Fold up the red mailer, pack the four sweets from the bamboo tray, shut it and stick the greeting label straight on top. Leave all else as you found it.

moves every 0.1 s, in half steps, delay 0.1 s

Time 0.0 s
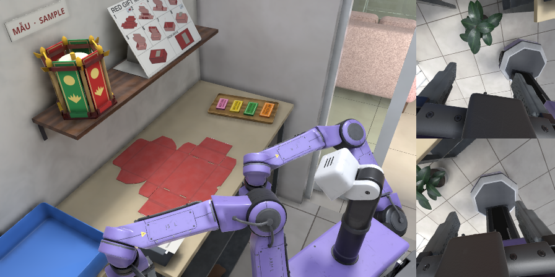C539 R530739442500600500581500559094e606686477 L445728370500600500581500559094e527667385

hold
R500496500 L500496500
R500488500e500488500 L500488500e500488500
R500474500e500474500 L500474500e500474500
R500460500e500460500 L500460500e500458500
R500448500e501450498 L500448500e501452498
R500438500e502446496 L500438500e502448496
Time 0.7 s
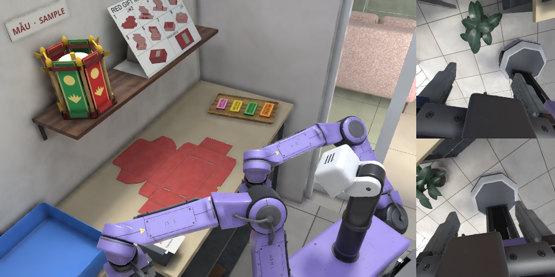C539 R530735442500600500581500559094e606682477 L445724370500600500581500559094e527663385

R500442500e501446498 L500440500e501448498
R501444498e500448500 L501444498e501448498
R502450501e500450500 L500450500e500450500
R500450500e500450500 L500452500e500450500
R500450500e500450500 L502450501e500450500
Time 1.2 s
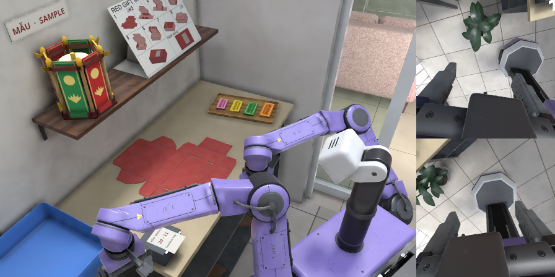C539 R530723442500600500581500559094e606671477 L445712370500600500581500559094e527652385

R500448500e500450500 L502448501e500450500
R500450500e500450500 L500450500e500450500
R502452501e500450500 L500452500e500450500
R500452500e499450502 L500454500e499450502
R500450500e499450502 L500452500e499450502
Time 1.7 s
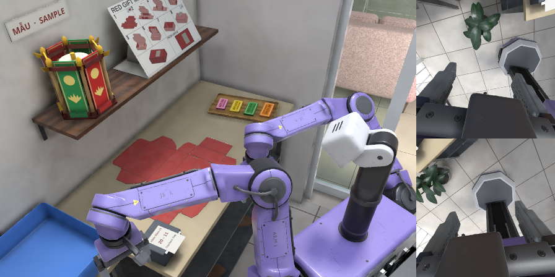C539 R530711442500600500581500559094e606659477 L445701370500600500581500559094e527641385

R500448500e500450500 L500448500e500448500
R500450500e500450500 L500448500e500448500
R500450500e500448500 L501450498e500448500
R500456500e499450502 L501456498e499450502
R500468500e498460504 L500468500e500458504
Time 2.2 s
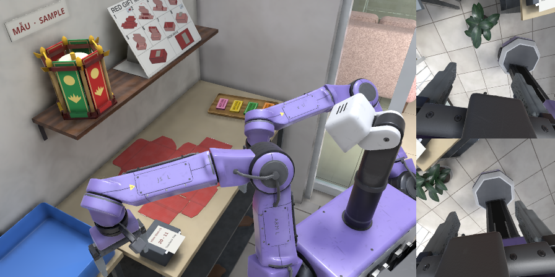C539 R530700442500600500581500559094e606648477 L445690370500600500581500559094e527629385

R500482500e500476504 L500482500e500474504
hold
hold
hold
hold
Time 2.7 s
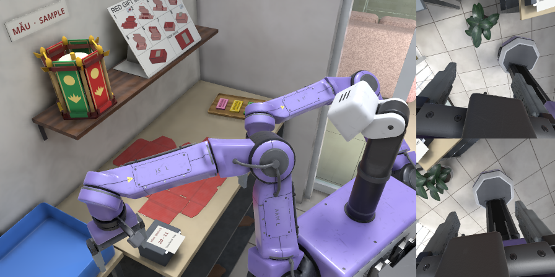C539 R530696442500600500581500559094e606643478 L445686370500600500581500559094e527624386

B500500496
B500500488
R502500501 B500500477
L503498504 B500500467
L502498505 B500500458
B500500449
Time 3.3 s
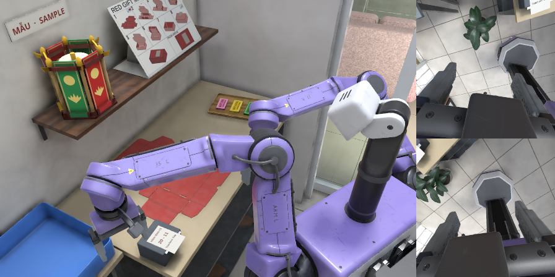C539 R533696446500600500584500554094e612643476 L444686379500600500584500554094e528624389

L501498503 B500500441
R502498501 B500500435
B500500429
L502498501 B500500424
B500500421
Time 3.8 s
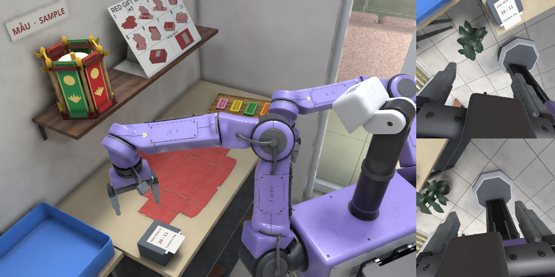C539 R550696457500600500594500534094e634643469 L448685412500600500594500534094e532624403

R503500499 B500500419
L502500501 B500500418
B500500418
B500500420
B500500423
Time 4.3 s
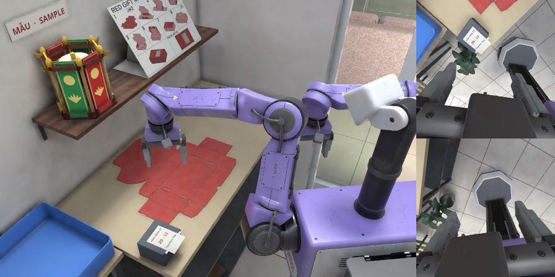C539 R576696465500600500600500505094e659643453 L466685453500600500600500505094e543624420

B500500428
B500500433
B500500440
L497500496 B500500447
B500500456
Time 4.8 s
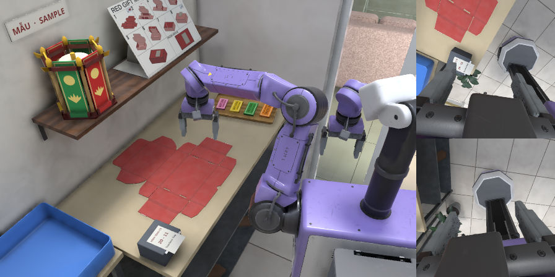C539 R600696466500600500598500479094e677643432 L490685483500600500598500479094e555624431

B500500465
R497500501 B500500475
B500500485
L496500498 B501500495
B505500503
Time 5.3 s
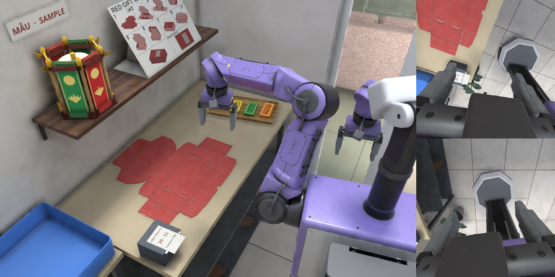C539 R610696465500600500595500468094e683643422 L503685494500600500595500467094e562624435

B513500507
R499500502 B522500511
B530500514
B538501518
B545501522
